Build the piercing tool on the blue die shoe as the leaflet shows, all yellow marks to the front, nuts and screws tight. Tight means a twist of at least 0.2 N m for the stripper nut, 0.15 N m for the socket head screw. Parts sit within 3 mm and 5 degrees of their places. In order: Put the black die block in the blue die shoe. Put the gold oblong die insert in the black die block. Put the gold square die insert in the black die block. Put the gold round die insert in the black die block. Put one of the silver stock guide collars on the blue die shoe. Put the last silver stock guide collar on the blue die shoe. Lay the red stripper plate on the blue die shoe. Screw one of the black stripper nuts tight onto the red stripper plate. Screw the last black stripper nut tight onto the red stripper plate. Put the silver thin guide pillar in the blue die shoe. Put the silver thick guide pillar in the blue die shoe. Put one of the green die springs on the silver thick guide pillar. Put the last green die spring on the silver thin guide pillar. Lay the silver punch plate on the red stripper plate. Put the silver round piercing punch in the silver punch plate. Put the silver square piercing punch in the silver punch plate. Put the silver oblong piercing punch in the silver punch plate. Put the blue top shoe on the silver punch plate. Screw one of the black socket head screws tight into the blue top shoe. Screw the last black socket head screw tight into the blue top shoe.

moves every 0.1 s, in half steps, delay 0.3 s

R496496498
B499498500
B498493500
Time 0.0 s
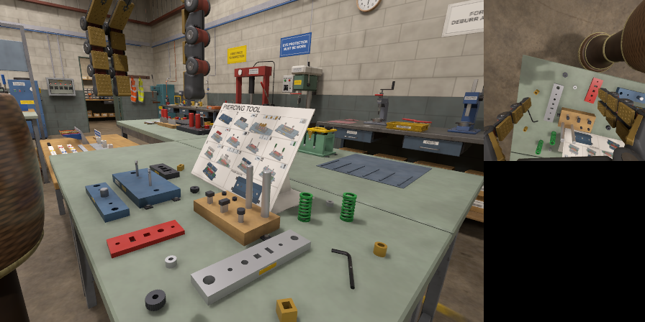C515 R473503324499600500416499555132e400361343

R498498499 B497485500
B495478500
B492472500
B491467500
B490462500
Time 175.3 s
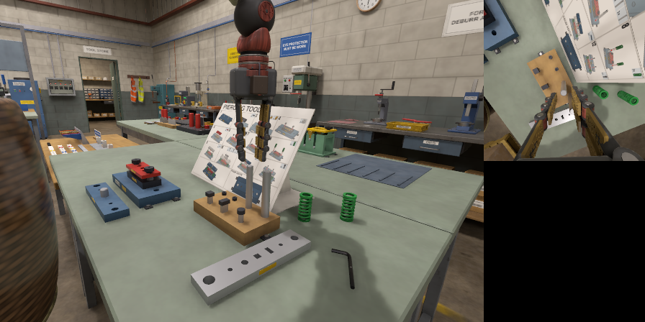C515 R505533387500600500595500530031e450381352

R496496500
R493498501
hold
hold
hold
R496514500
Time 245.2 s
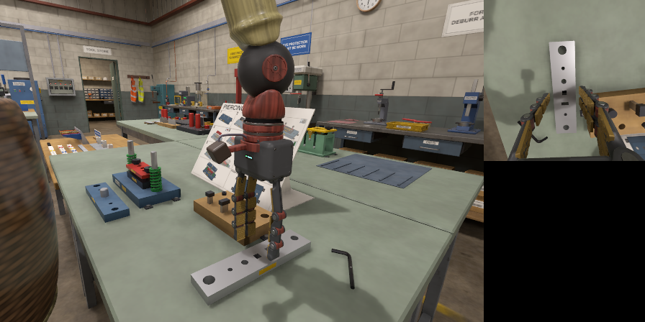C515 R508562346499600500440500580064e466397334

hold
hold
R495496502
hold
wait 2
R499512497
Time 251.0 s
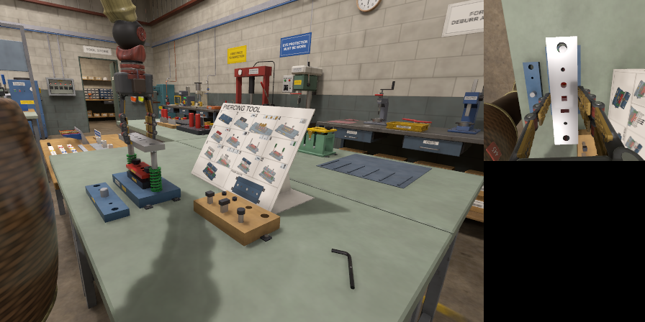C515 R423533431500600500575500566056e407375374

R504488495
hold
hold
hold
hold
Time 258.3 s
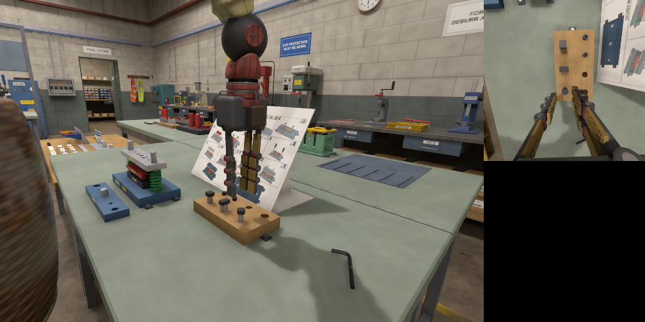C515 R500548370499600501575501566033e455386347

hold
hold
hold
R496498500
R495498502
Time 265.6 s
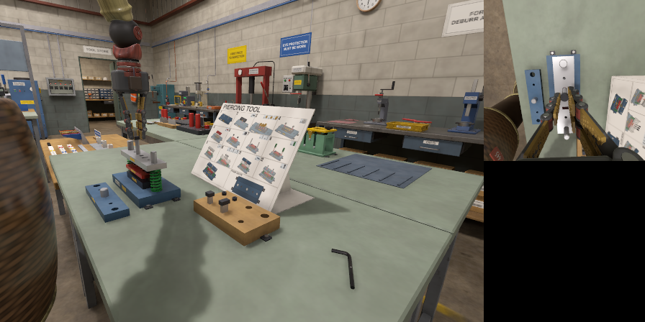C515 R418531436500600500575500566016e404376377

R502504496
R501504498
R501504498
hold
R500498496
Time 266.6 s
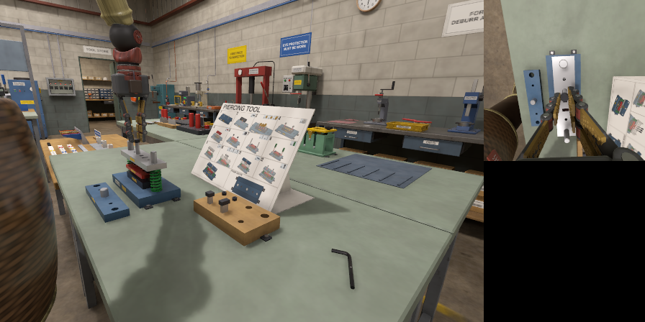C515 R418533436500600500575500566016e404377378

R501524498
R500514496
R500508496
hold
hold
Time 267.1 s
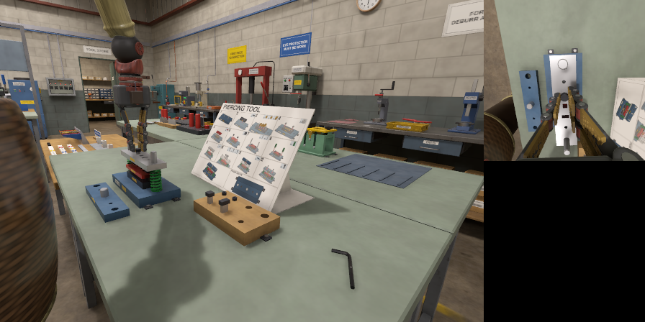C515 R418541436500600499575500566016e405382382

hold
R502498496500500500511
hold
hold
hold
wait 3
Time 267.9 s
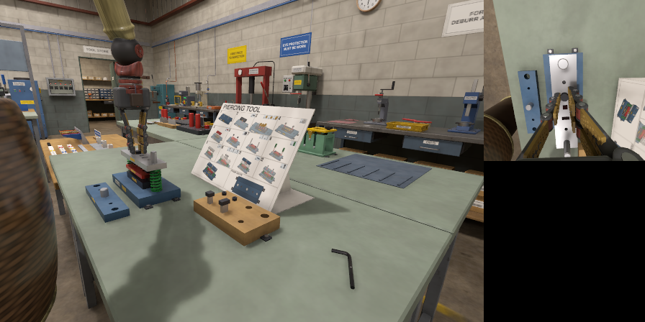C515 R418542436500600500575500566016e406383383

hold
R499486497
R502474496500500500505
R511458490
R527450479
R552454461
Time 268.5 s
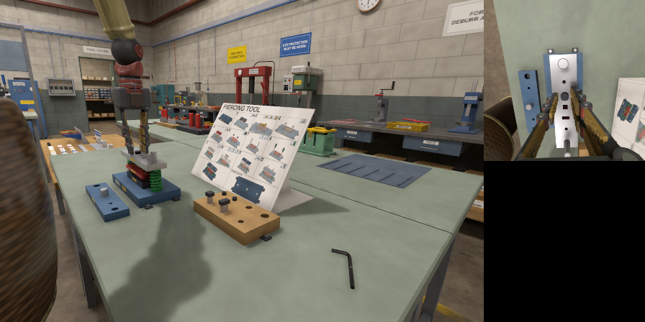C515 R418542436500600500575500566027e405382383

R574462445
R589474434
R597482431
R601492428
R601496428
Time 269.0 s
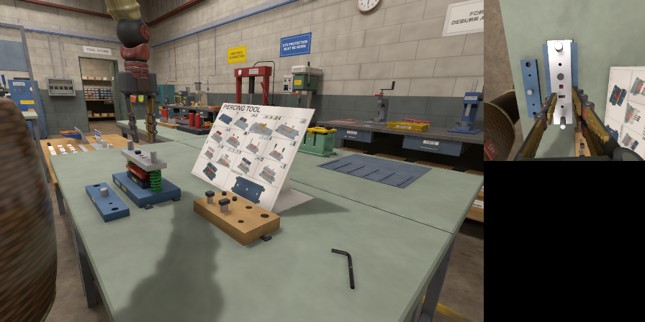C515 R428531429500600500575500566032e409374373

R600502425
R599508427
R596522428
R593536431
R580552441
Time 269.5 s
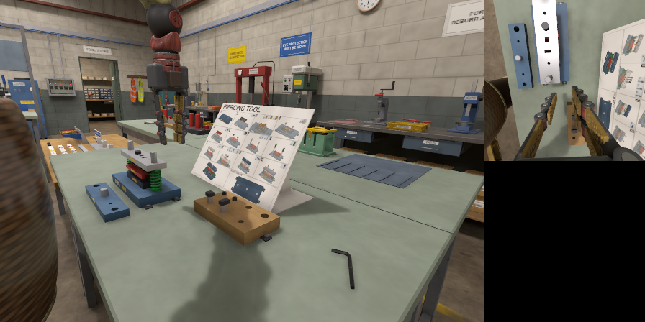C515 R455529410499600501575500566032e422372362

R563564455
R539568471
R520560485
R505542493
R499526497
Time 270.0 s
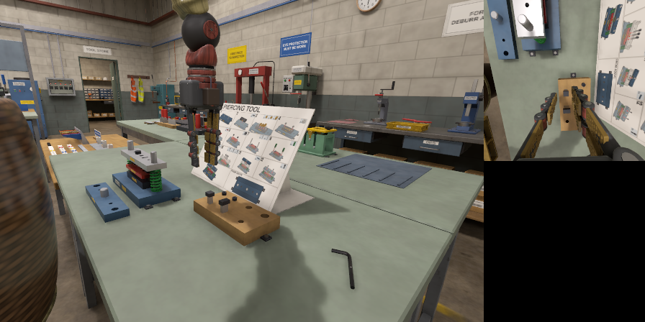C515 R478541394499600500575501566032e439380359

R497510497
hold
R498498499
hold
hold
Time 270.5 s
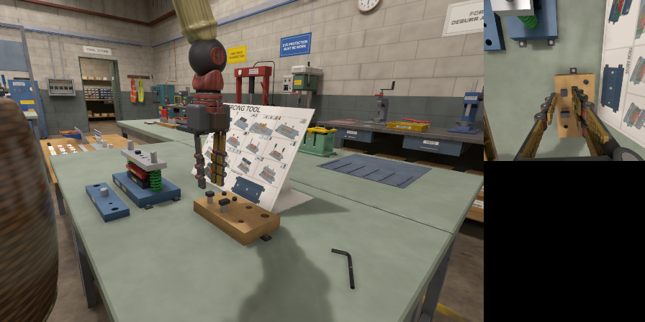C515 R481551392500600500575500566032e445388362

hold
hold
R496496500
hold
hold
hold
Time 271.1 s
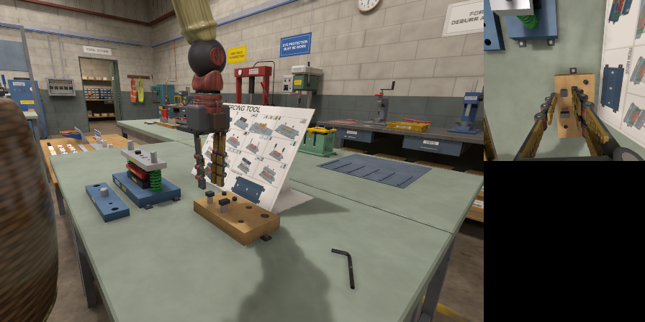C515 R481552393500600500575500566032e445388362

R499510497
R500524496
R500528496
R501522498
hold
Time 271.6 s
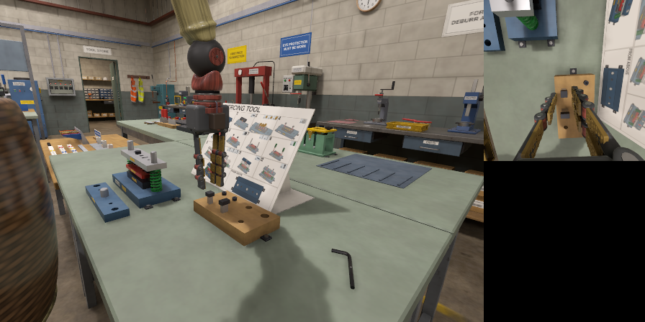C515 R480552393500600500575500566032e445388363

R497500497
hold
R496496498500500500476
hold
R500498500
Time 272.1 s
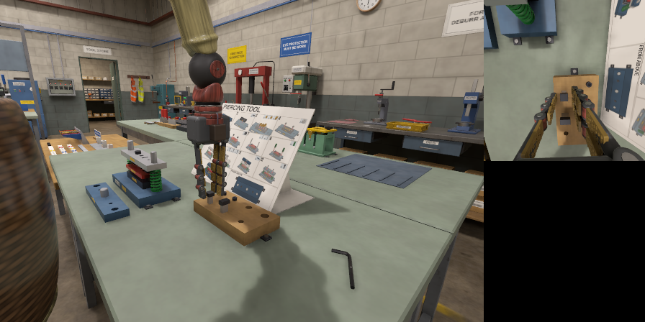C515 R481558392500600500575500566032e448392364

hold
hold
hold
hold
hold
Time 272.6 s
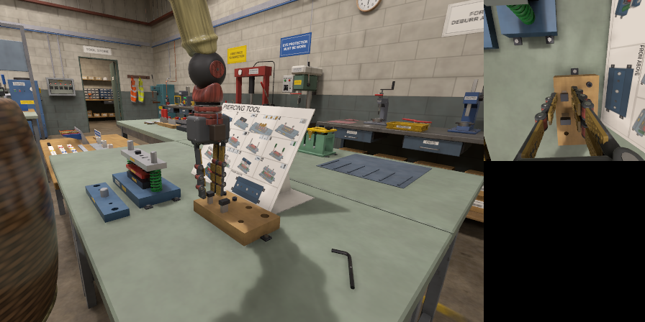C515 R480558392500600500575500566028e448392364

hold
hold
hold
hold
R498484499
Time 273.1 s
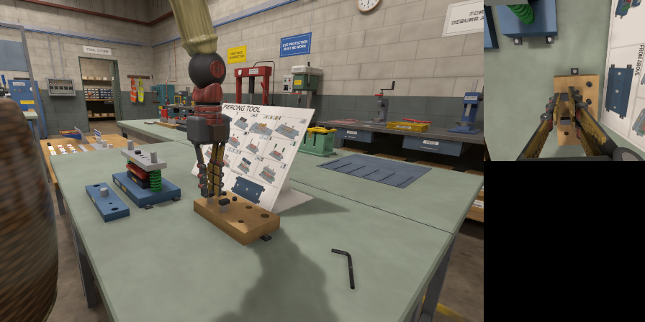C515 R480558392500600500575500566016e448392364

R498470499
R497450497
R494432498
R489408504
R477394512
R458392528
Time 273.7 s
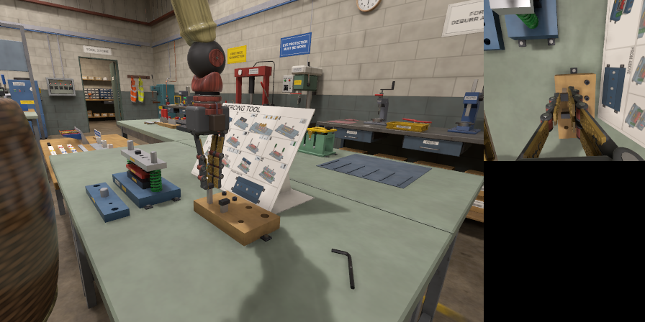C515 R480550392500600500575500566016e445388362

R436398542
R417420556
R402444565
R396468570
R393482572
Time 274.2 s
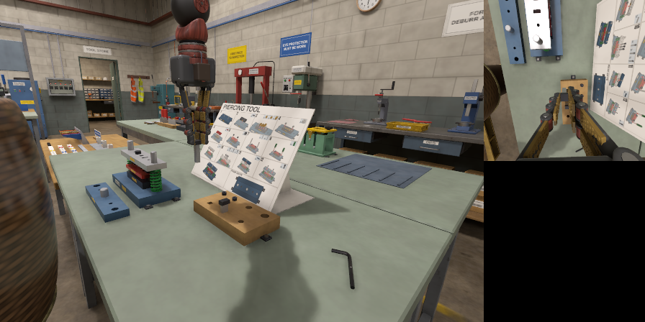C515 R470524399501600500575499566016e429370355

R390494573
R391502571
R395514566
R407524558
R432536542
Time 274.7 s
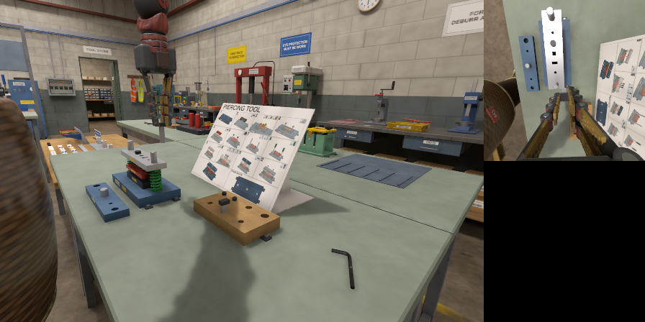C515 R442518419501600499575500566016e413366359

R456542527
R480538511
R493526501
R499512497
hold
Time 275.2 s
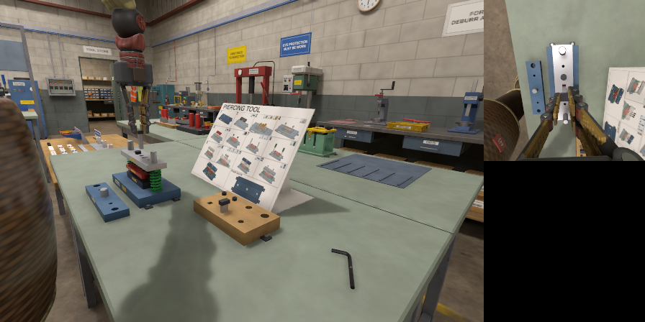C515 R423527431500600499575500566016e406371371

hold
hold
hold
R502498496
R502496494
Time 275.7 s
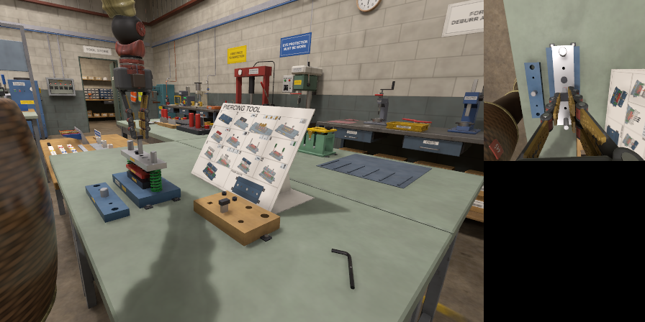C515 R423530431500600500575500566016e406374373

R502496494
hold
hold
hold
R501498498
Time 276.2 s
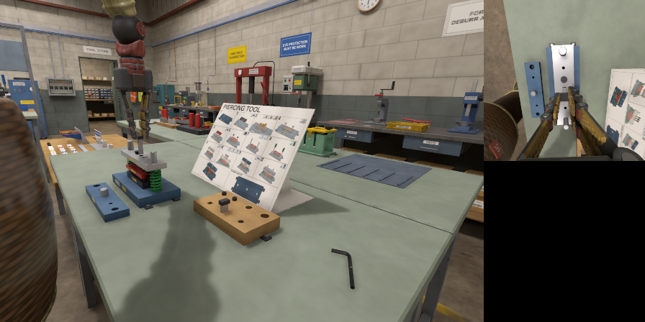C515 R423530431500600500575500566016e406374373

R501500498
R502502496
R500502496
R500502496
hold
R501500498
R501502498
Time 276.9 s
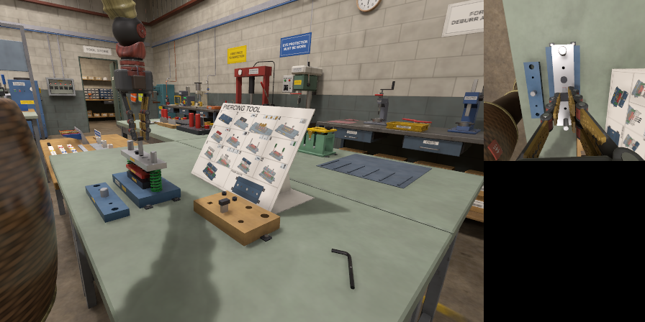C515 R423531431500600500575500566016e406374374

R501502498
R500504496
R502504496
R502504496
R501502498
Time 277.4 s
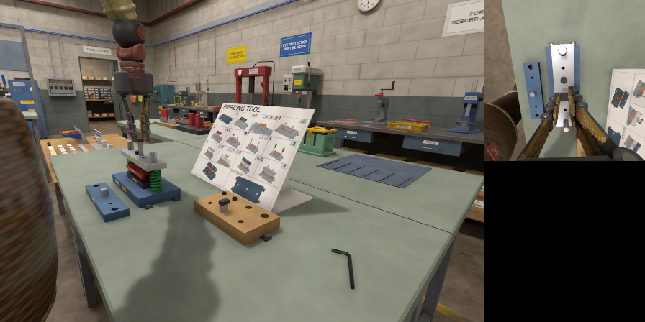C515 R423532431500600500575500566016e407375375

R499500497
hold
hold
R502496496502500501500
hold
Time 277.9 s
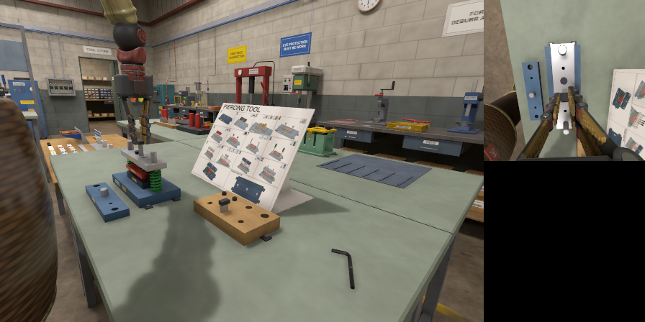C515 R423534431500600500575500566016e407376376

R501506498
R499524497
R499534497
R501528498
R501520498
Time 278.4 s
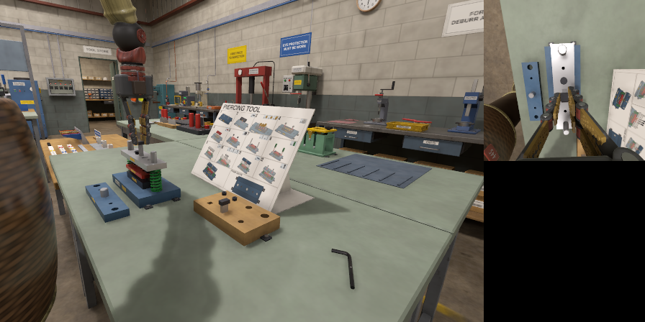C515 R423535431500600500575500566016e407376376

R499512497
R499506497
hold
hold
hold
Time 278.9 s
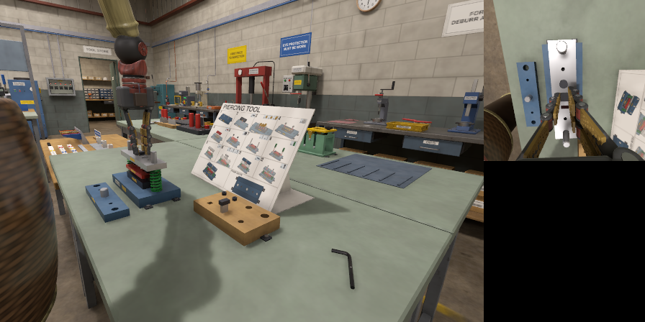C515 R423542431500600500575500566016e408381380

R501496498500500500510
hold
hold
hold
hold
R500498496
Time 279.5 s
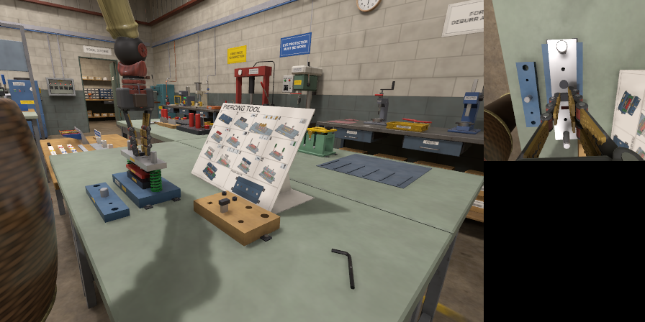C515 R423543431500600500575500566016e408382381

hold
hold
hold
hold
R502484496
R502472494500500500513
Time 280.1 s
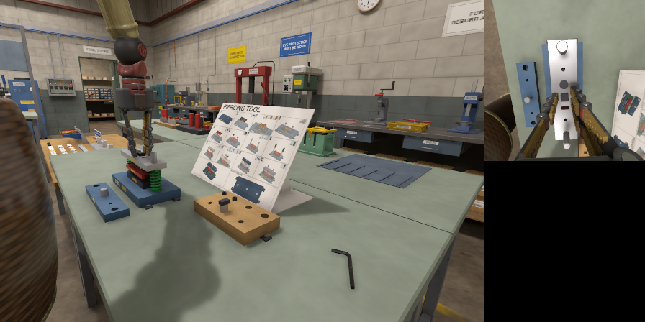C515 R423543431500600500575500566026e408382381

R514456487
R529450473
R556452456
R579462438
R596474428
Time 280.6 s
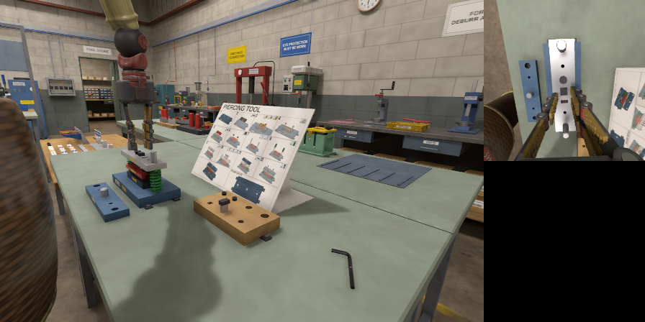C515 R425536430500600500575500566030e408378377

R603484422
R606492420
R605496419
R605500419
R606506420
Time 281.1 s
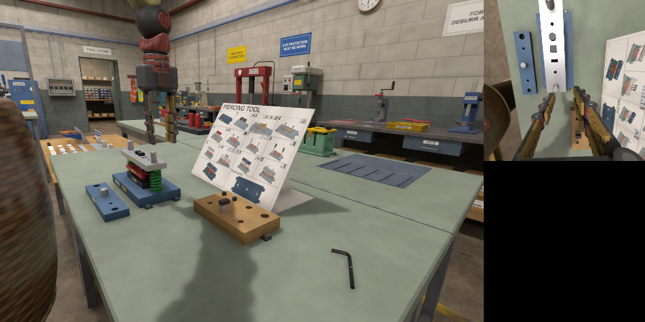C515 R448529412499600501575500566039e417371364

R606518420
R600530423
R586550432
R569564445
R546568463
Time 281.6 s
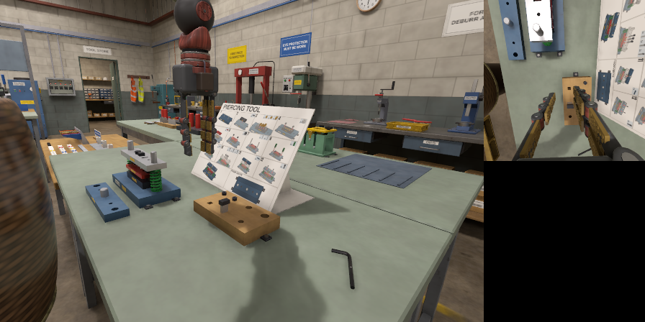C515 R476532391499600501575500566039e433373354

R524564480
R506548492
R499528497
R497510501
hold
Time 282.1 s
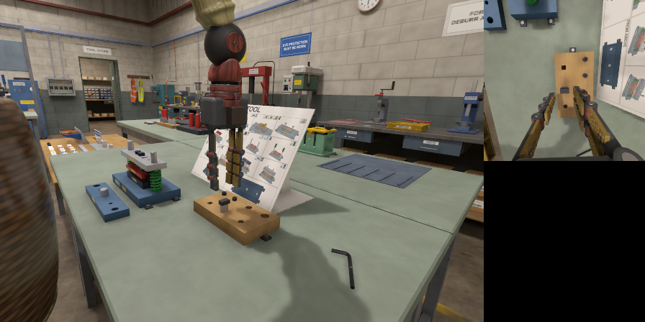C515 R490549381499600500575501566039e449385353

R498498499
hold
hold
hold
R496498500
hold
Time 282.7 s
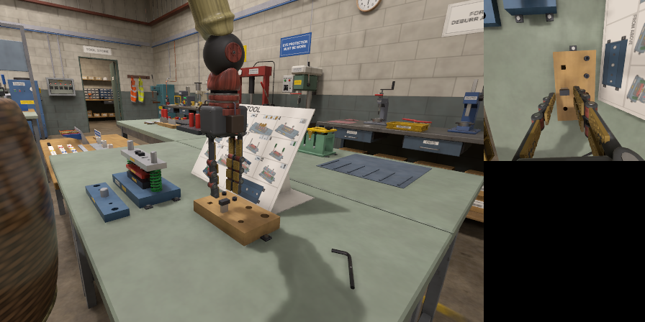C515 R491552381500600500575500566039e451388355

R496496500
hold
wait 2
R498510499
R498522499
R498526499
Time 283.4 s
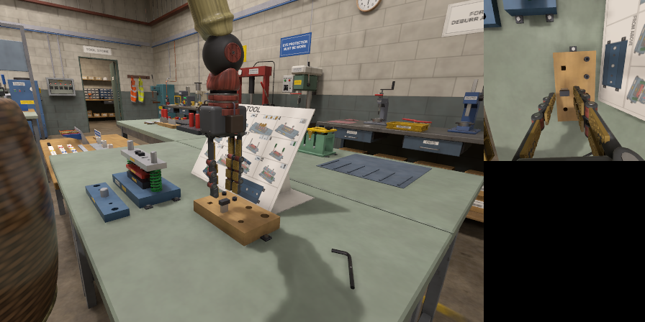C515 R490552381500600500575500566039e451388355

R498520499
R498510499
hold
hold
R496496498500500500473
